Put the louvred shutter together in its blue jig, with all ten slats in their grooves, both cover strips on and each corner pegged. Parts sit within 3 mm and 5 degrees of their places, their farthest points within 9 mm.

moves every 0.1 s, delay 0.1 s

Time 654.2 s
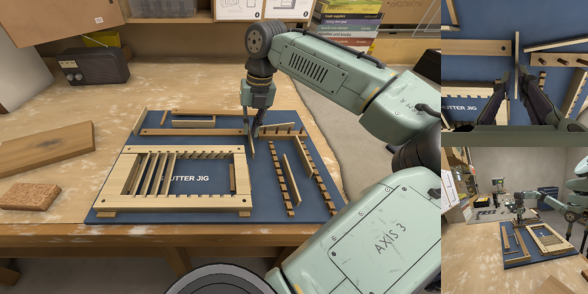C545 R521590367499600499600501501014e569543291 E500544

R500500500500500499500
R500500500
R500501500
R500506500
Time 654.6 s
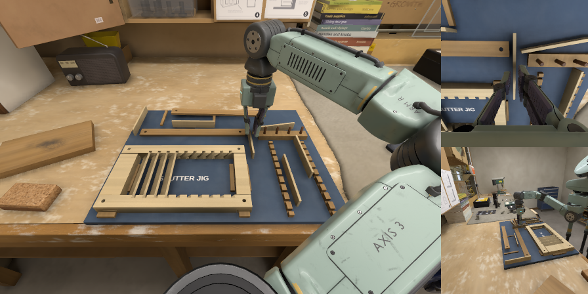C545 R522590367500600499600500501014e569543291 E500544

R500512500
R500515500e503505499
R500513500e502503499
R500508500
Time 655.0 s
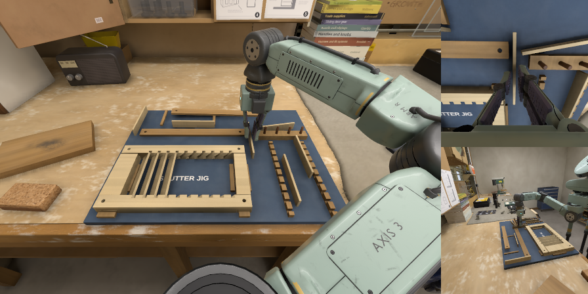C545 R522595367500600499600500501014e570544291 E500544

hold
hold
R500500500500500500486
hold
hold
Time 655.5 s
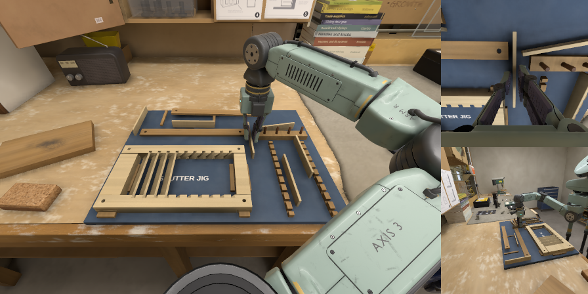C545 R522596367500600500600500501013e570545292 E500544

hold
hold
hold
hold
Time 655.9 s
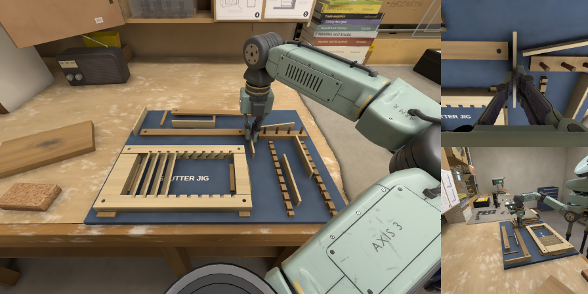C545 R522596367500600499600500501005e570545292 E500544

hold
R499492499
R497484498500500502500
R489475491500500506500
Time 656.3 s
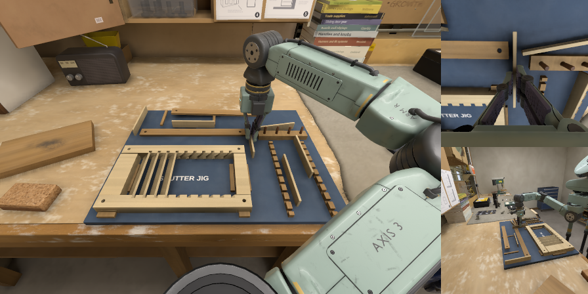C545 R521594366500600500600500501005e570545291 E500544

R481473483500500511500e505497488
R473478475500500515500e510503484
R468487471499500518500e514512483
R466495470499500519500e516520484
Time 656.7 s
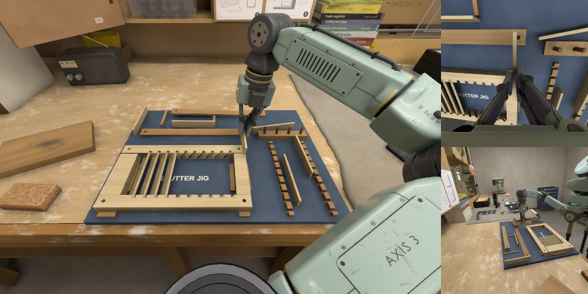C545 R513585359484599500599516501005e572544287 E500544

R466498470499500520500e516525485
R466499470499500520500e516528485
R466500470499500520500e515530485
R466500470499500519500e513532487
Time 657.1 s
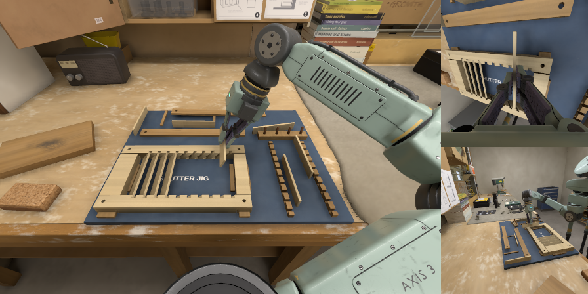C545 R499584347458591500591542500005e578553281 E500544

R466501471500500519500e512533486
R466505470500499519500e511537486
R469509472499499518500e510539486
R478513480499500513500e506533490
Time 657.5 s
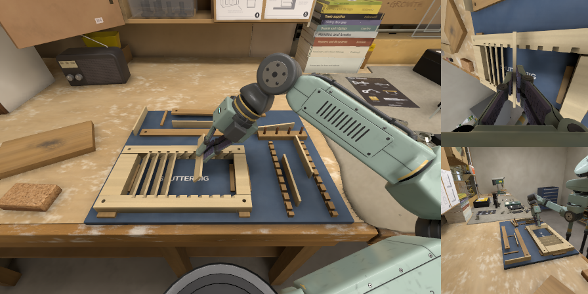C545 R485585335437577499577563501005e583566275 E500544

R488513490500500507500e503522494
R496510497500500503500e502513496
R499504499e501505498
Re500500500
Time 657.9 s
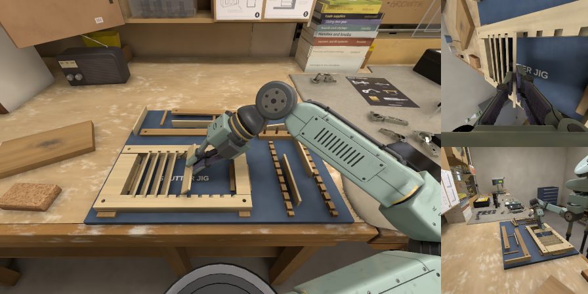C545 R481589331429571499571571500005e585576272 E500544

hold
hold
R497503500
R495505501
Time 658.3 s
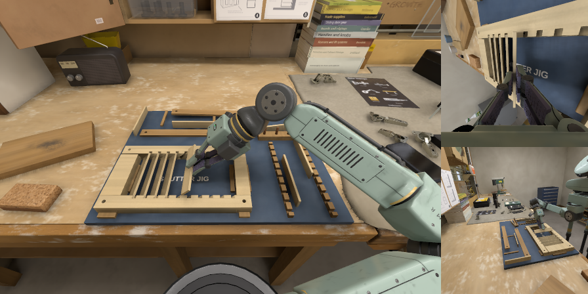C545 R481590331429571499571571500005e585576272 E500544

R494505501
R496504500
R497504500
R498504500
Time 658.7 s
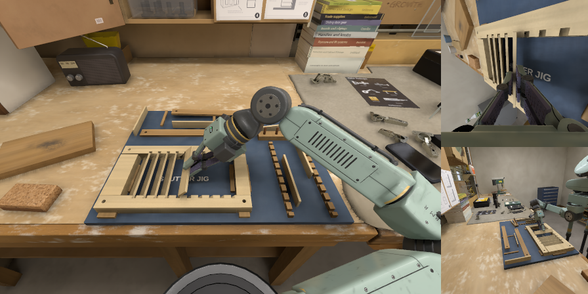C545 R478592331429571499571571500005e585577273 E500544

R498504500e500500500
R497504500e500498500
R495506500e500498501
R493508500500500500500
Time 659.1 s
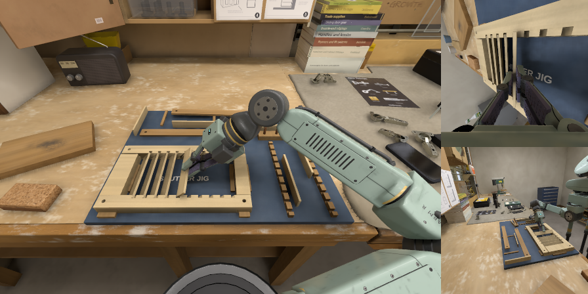C545 R477593331429571499571571500005e585577273 E500544

R491510500
R489511500
R491509500
R494506500
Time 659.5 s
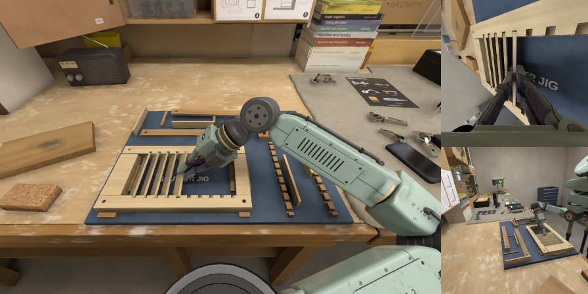C545 R473597331429571499571571500005e584578275 E500544

R497503500
hold
hold
hold
R500500500500500500510
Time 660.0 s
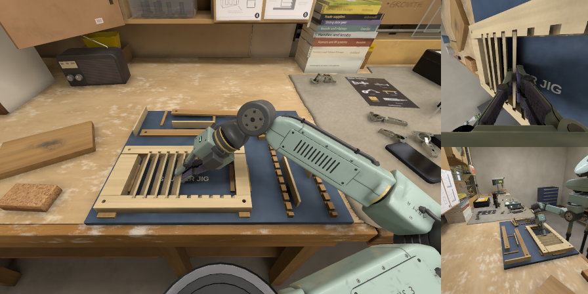C545 R472598331429570499570571500005e584578276 E500544

R500500500500500500505
hold
hold
hold
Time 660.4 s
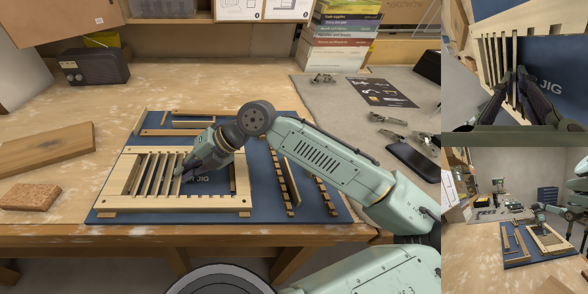C545 R472598331429570499570571500011e584578276 E500544

hold
R505495500
R508489501
R504480505500500498500e498482504
R495475511499500496503e493470517
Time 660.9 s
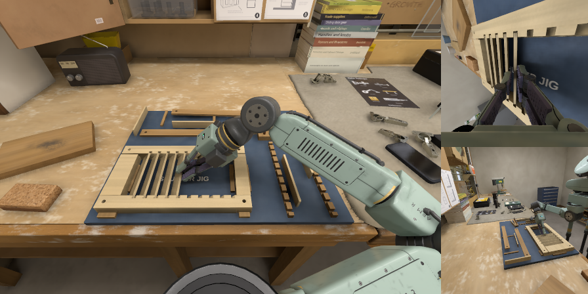C545 R474595331429571499571571500011e584578275 E500544

R482480523500500491500e482458537
R472490534500500488500e471455551
R467497539500500486500e462453554
R467500540500500486500e457459551
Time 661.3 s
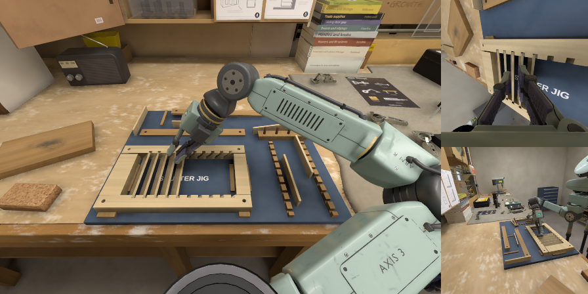C545 R466588341439580499580561500014e577562289 E500544

R467501541501500485500
R468501541501500486500e448481550
R466501542501500485500e444494551
R467502541501501485500e441499547
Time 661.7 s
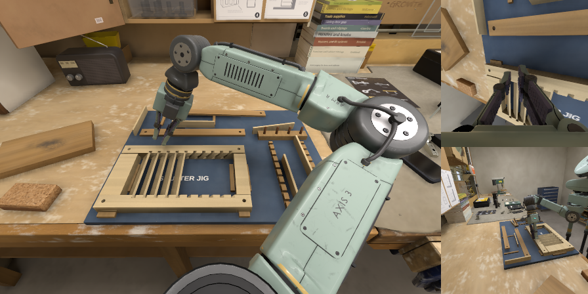C545 R453588358457590498590543501014e558549310 E500544

R467501541501501485500e436499542
R466501542501500485500e433500536
R467502541501500485500
R467503541502500485500
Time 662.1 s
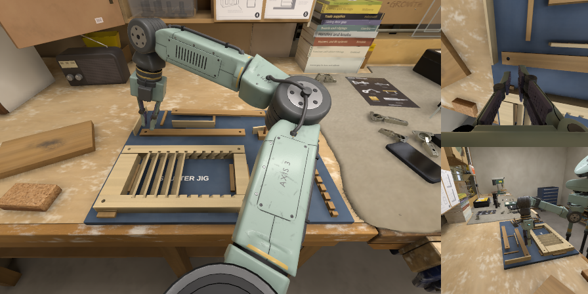C545 R439588375476597498597524501014e532549328 E500544

R468503541502501485500
R471505537501501487500
R479506527501500490500
R487507516501500493500
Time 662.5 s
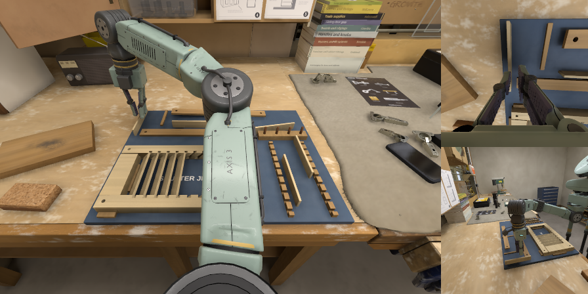C545 R427589390495600498600505501014e500548334 E500544

R495506508
hold
hold
hold
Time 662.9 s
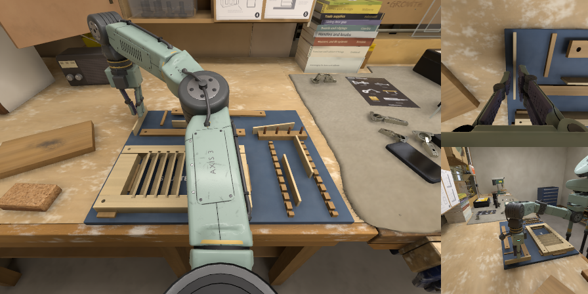C545 R424590393500600499600500501014e490549335 E500544

R500505501501500500500e502498500
R500511501
R500514501
R500514500
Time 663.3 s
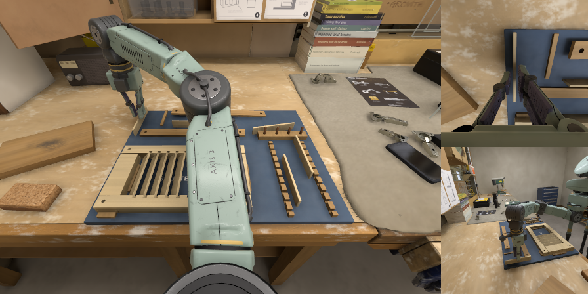C545 R424593393500600500600500501014e491549335 E500544

R500508500
hold
hold
R500500500500500500486
hold
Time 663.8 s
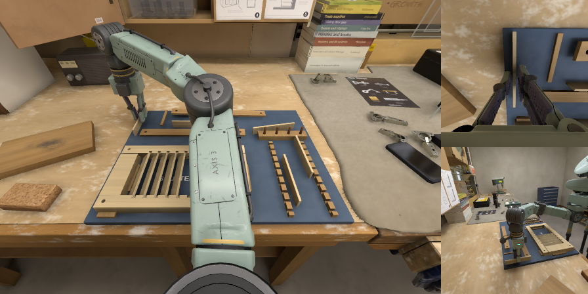C545 R424596393500600500600500501014e492551335 E500544

hold
hold
hold
hold
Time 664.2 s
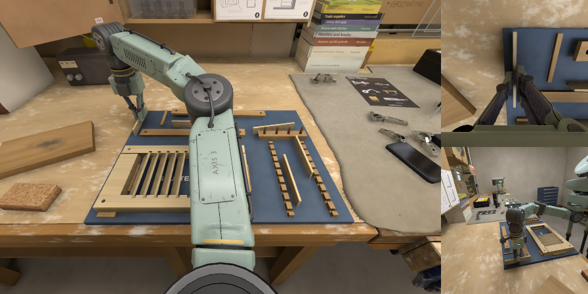C545 R424596394500600500600500501006e492551335 E500544

hold
hold
R500492499
R502483498500500502500
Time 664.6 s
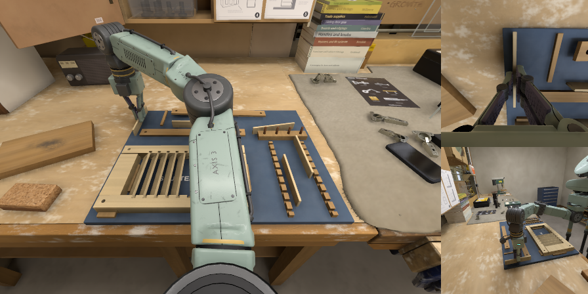C545 R424596393500600500600500501005e492551335 E500544

R509474491500500507500
R518472483500500513500e550488495
R524478477500500517500e568493492
R527487473499500520500e575504490
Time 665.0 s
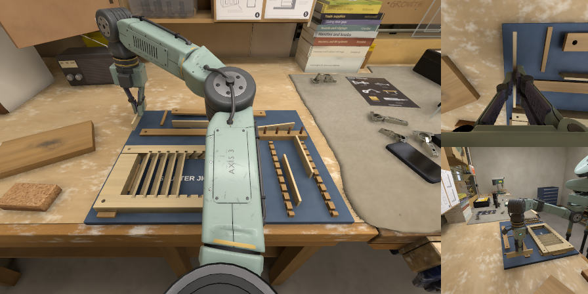C545 R429586389488599501599512501005e501547334 E500544

R527495472498500520500e574515487
R528498472498500520500e571522483
R529499471499500520500e568528479
R530499470499499520500e565533474
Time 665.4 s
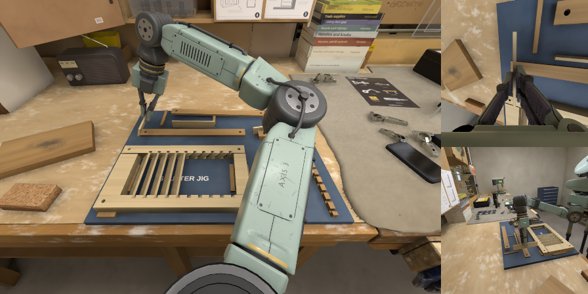C545 R440584377462592500592538501005e531551329 E500544

R533499466499499520500e564539468
R536499464499500518500e557539464
R539500461499500516500e553541459
R540500460499500513500e546538456
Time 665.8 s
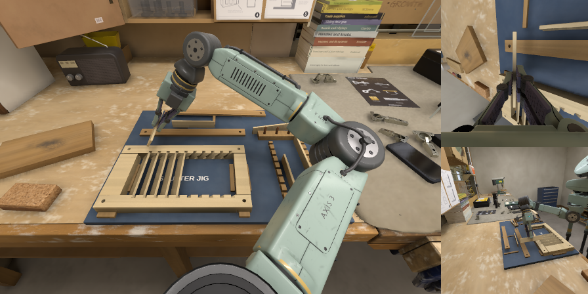C545 R454583363439579501579561501005e557565316 E500544

R539500461499499509500
R540500461499499506500e533527456
R541499461e529521454
R541501461499500501500e524518454
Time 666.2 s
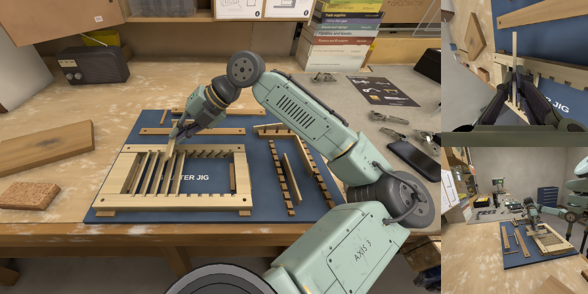C545 R470582347430571501571570501005e574578298 E500544

R539506462e520520454
R536510465e516520455
R525514475e509519468
R513515488e504515482
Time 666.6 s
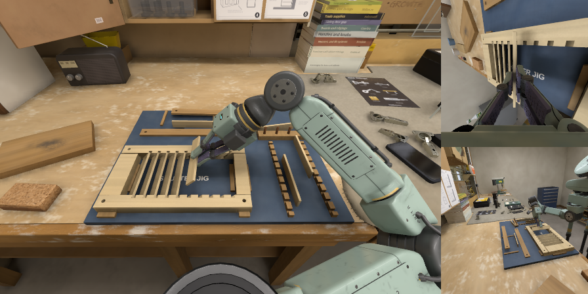C545 R485586333429571501571571500005e583587278 E500544

R504511496
R502505499
hold
hold
R497502500
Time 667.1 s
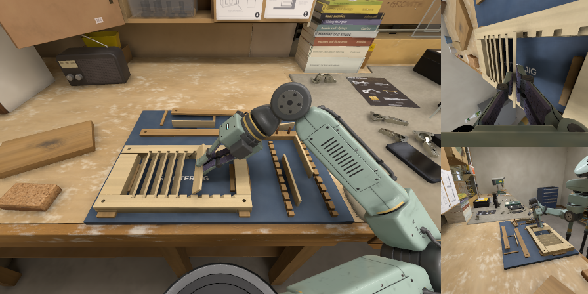C545 R487589331429571500571571500005e584591273 E500544

R495504500
R494505500
R495505500
R497504500
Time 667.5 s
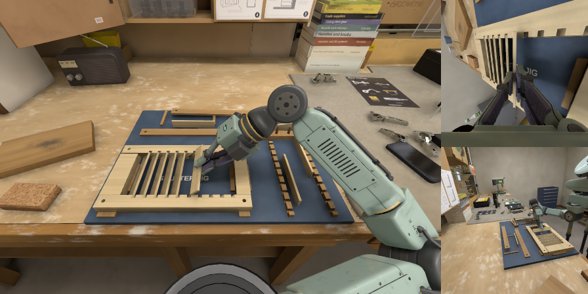C545 R486590331429571500571571500005e583592274 E500544

R498504500
R498504500
R497504500
R495505500
